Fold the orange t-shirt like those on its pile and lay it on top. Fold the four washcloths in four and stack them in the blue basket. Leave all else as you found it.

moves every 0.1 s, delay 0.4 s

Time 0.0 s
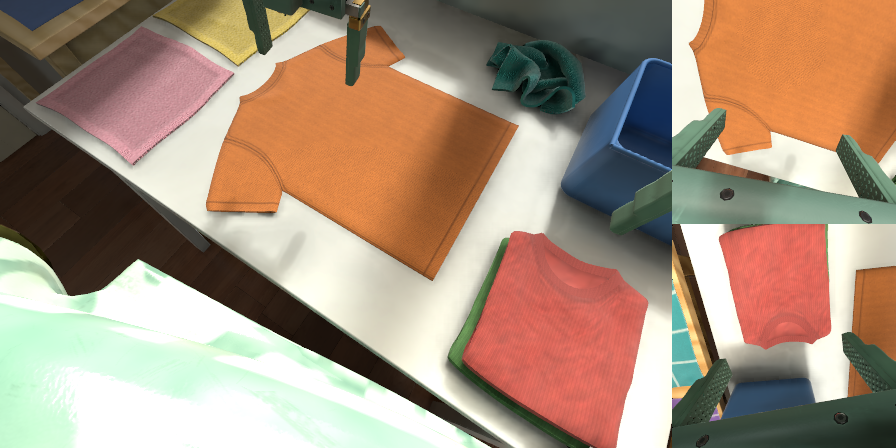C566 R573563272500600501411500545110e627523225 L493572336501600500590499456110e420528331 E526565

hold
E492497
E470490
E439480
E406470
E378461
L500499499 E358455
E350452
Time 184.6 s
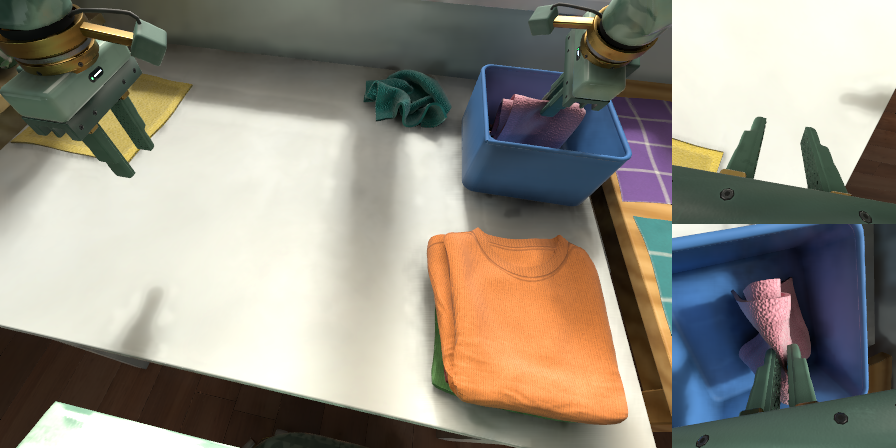C558 R586588358506595530519469593009e607523275 L439576321500600500480500402036e377520283 E512557

R498515489491500501500
R499513491491500501500
R498511492492500502500
R498509493494500502500
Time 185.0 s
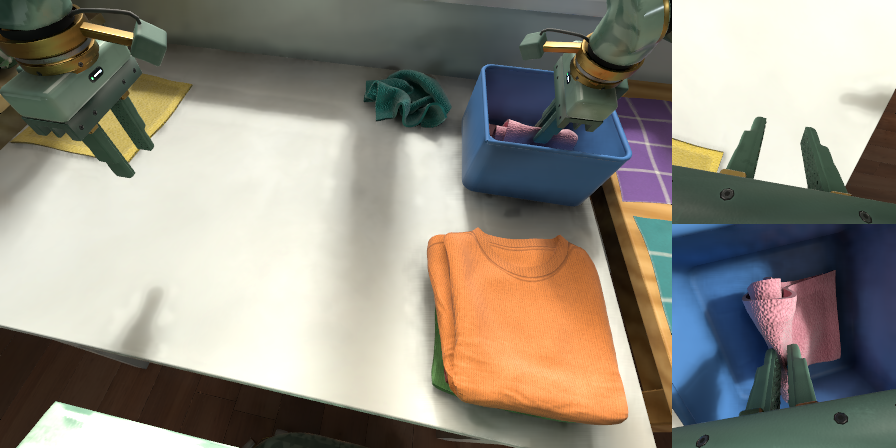C558 R584595353503598517520482596009e606525276 L439576321500600500480500402036e377520283 E512557

R499507494495500501500
hold
R499501499
R500500499
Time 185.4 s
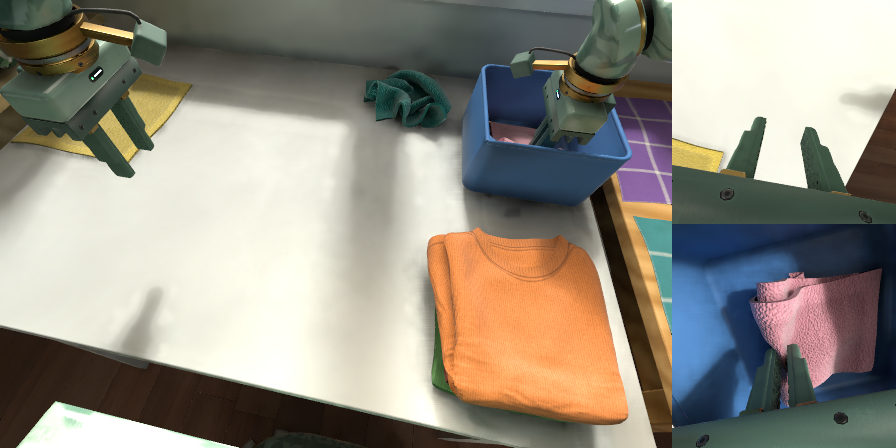C558 R584601349501600505520495598008e603528279 L439576321500600500480500402036e377520283 E512557

hold
R500499499499500500515
R500500499
R500500497
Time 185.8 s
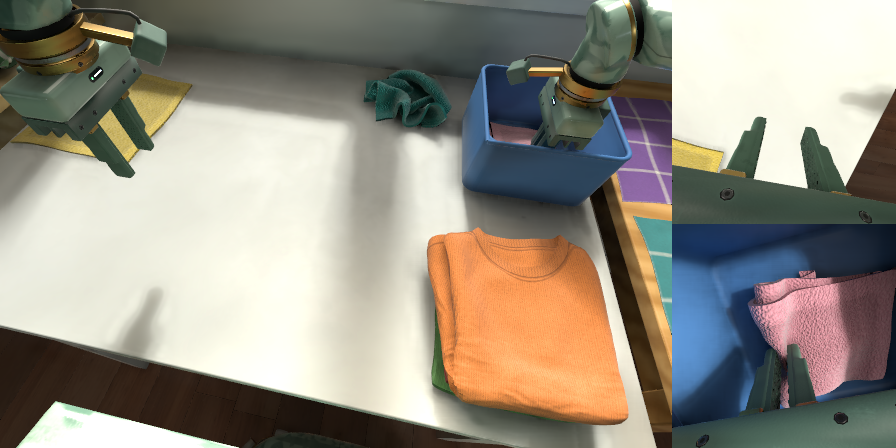C558 R583603347500600501520499598008e602529280 L439576321500600500480500402036e377520283 E512557

R499499493
R498495491
R499485495
R501474501501500500500
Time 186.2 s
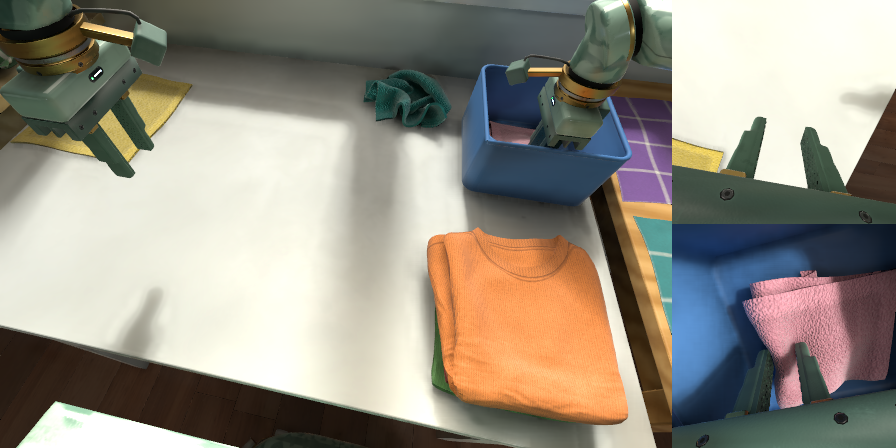C558 R583603347500600500520500598024e602529280 L439576321500600500480500402036e377520283 E512557

R501468504503500500503
R501468505504500499504
R501468507504500499500
R501467508504500499503
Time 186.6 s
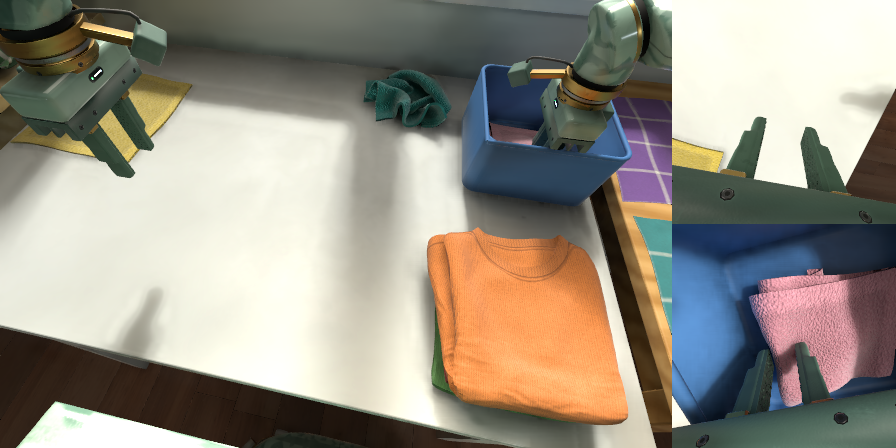C558 R583600345500600500520500598023e604526278 L439576321500600500480500402036e377520283 E512557

R500468508505500499500
R499470508506500499503
R496473508507500499500
R492475508507500498500
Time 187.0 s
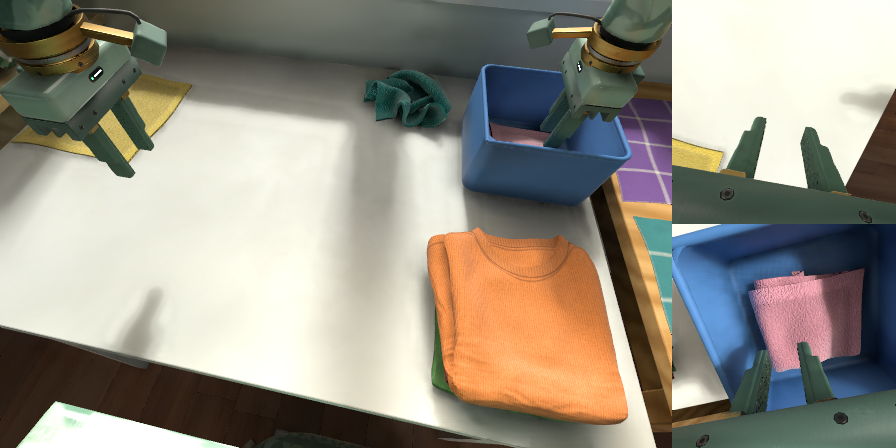C558 R583586348501600506520494598031e604519276 L439576321500600500480500402036e377520283 E512557

R491479508506500498500
R492482507505500499500
R495490504
R498496501501500500503
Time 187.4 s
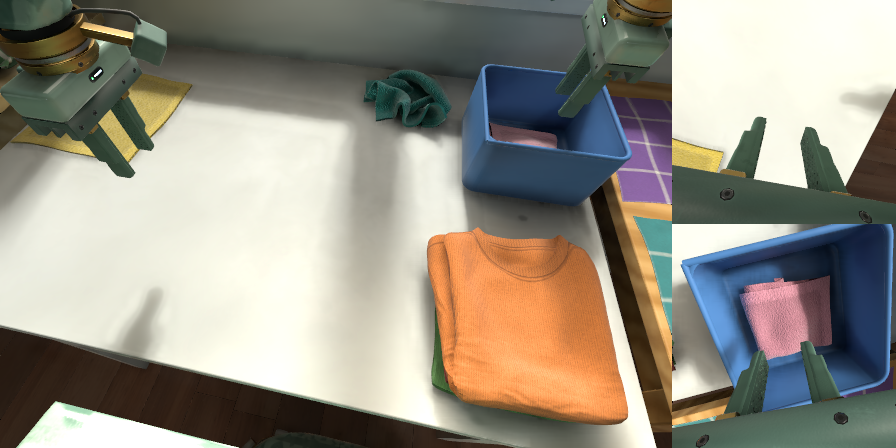C558 R583575351502599514519486597033e604514275 L439576321500600500480500402036e377520283 E512557

hold
hold
hold
hold
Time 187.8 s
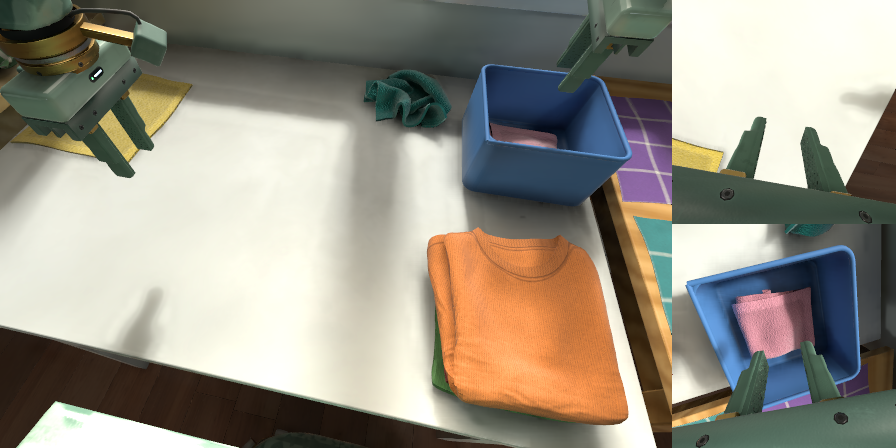C558 R580568354504598520519479596033e602511275 L439576321500600500480500402036e377520283 E512557

R487500501503501499500
R474501503506501499500
R464502505509501498500
R461504507510502498503
R460507509512502498500
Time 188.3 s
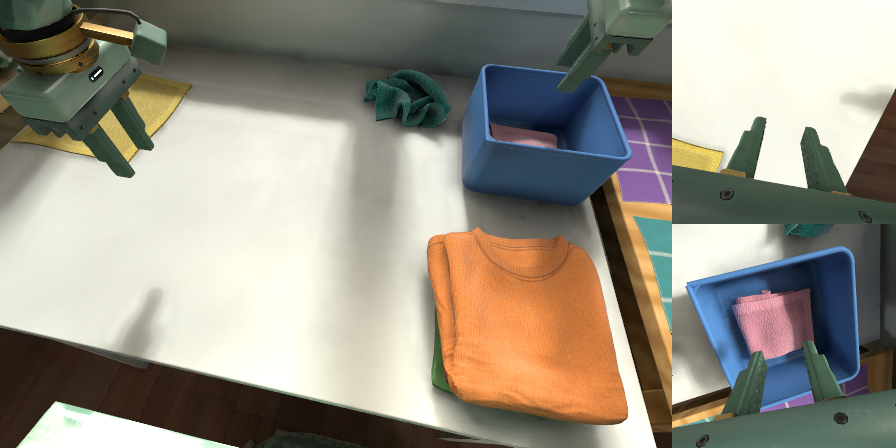C558 R579568354504598521520479596036e602511275 L439576321500600500480500402036e377520283 E512557

R462510511513502497500e482500511
R466514512513502497500
R469519513513503497500
R475529514512503497500
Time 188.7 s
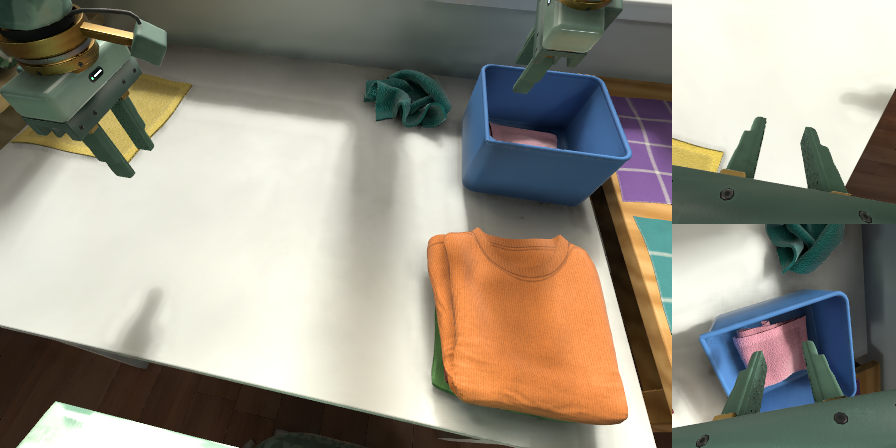C558 R562570357508593536521463591039e597511278 L439576321500600500480500402036e377520283 E512557

R479536515512502497500
R487538515511501498500
R496535514509501498500
R501529512507501498500
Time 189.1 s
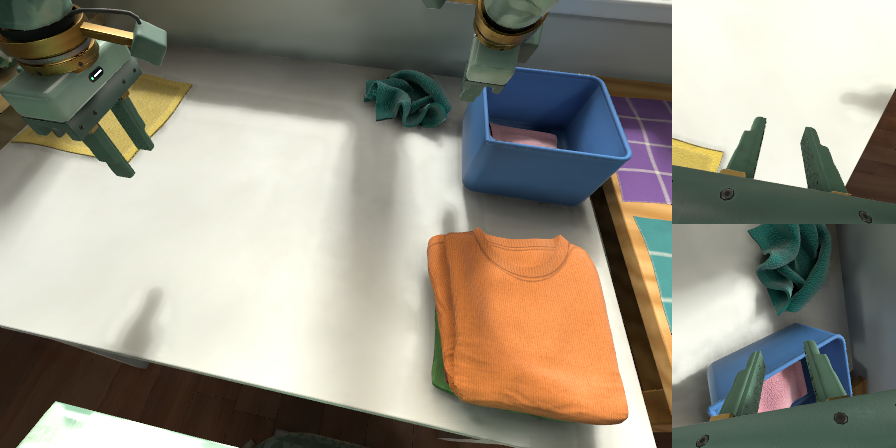C558 R550577362514586550522448583039e591512282 L439576321500600500480500402036e377520283 E512557

R502524510506500498500
R502514506
hold
hold
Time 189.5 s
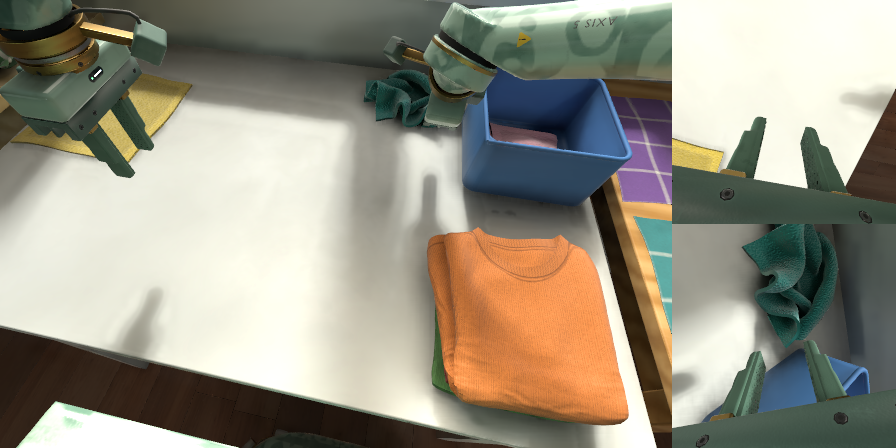C558 R545592369518577561522437574039e584522288 L439576321500600500480500402036e377520283 E512557

hold
R502498503499502501500
R503497508498504501495
R503497511496506501500
R504498511495507502497
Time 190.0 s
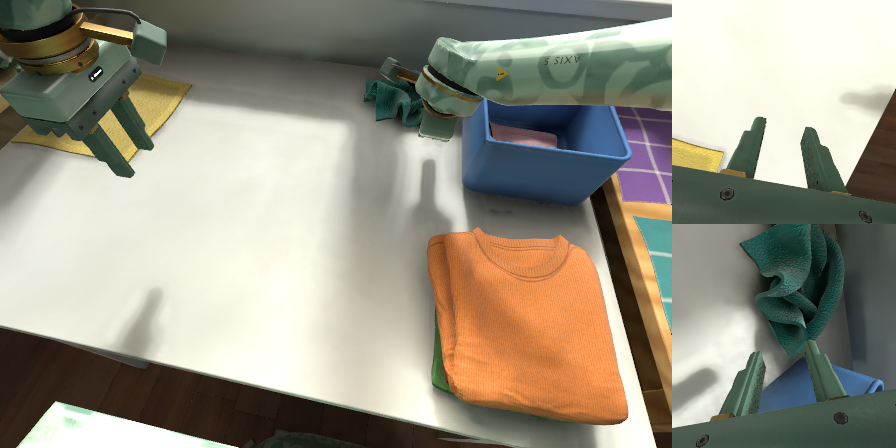C558 R546597371519574564521433571039e582528289 L439576321500600500480500402036e377520283 E512557

R504498512495508502500
R505499512496508502500
R505503512497506501500
R505509512498504501497
